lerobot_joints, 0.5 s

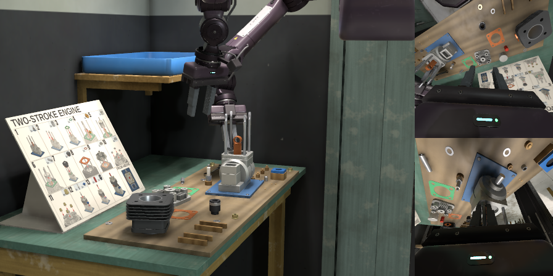R joints 83 27 -132 71 -35 36 -160, 472 -134 133, -28 42 -86, -84 -55 0, 11. L joints 104 46 -123 116 -53 -11 126, 461 156 274, 23 -13 -97, 49 87 0, 40. Torso joints 909. Base. Camera -90 1592 475, 34 -92 -17, -94 -35 0
{"right_j1.pos": 83.5, "right_j2.pos": 27.1, "right_j3.pos": -132.0, "right_j4.pos": 71.0, "right_j5.pos": -35.1, "right_j6.pos": 36.4, "right_j7.pos": -160.1, "right_grip.pos": 10, "left_j1.pos": 103.7, "left_j2.pos": 46.1, "left_j3.pos": -123.0, "left_j4.pos": 116.1, "left_j5.pos": -52.9, "left_j6.pos": -10.5, "left_j7.pos": 126.0, "left_grip.pos": 36, "t1.pos": 908.9, "forward.pos": 0.0, "left.pos": 0.0, "turn_left.pos": 0.0}

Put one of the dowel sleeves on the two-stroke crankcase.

{"right_j1.pos": 83.5, "right_j2.pos": 27.1, "right_j3.pos": -132.0, "right_j4.pos": 70.9, "right_j5.pos": -35.2, "right_j6.pos": 36.4, "right_j7.pos": -160.1, "right_grip.pos": 20, "left_j1.pos": 103.6, "left_j2.pos": 46.1, "left_j3.pos": -123.0, "left_j4.pos": 116.0, "left_j5.pos": -52.9, "left_j6.pos": -10.5, "left_j7.pos": 126.0, "left_grip.pos": 36, "t1.pos": 908.9, "forward.pos": -0.1, "left.pos": 0.2, "turn_left.pos": 0.0}
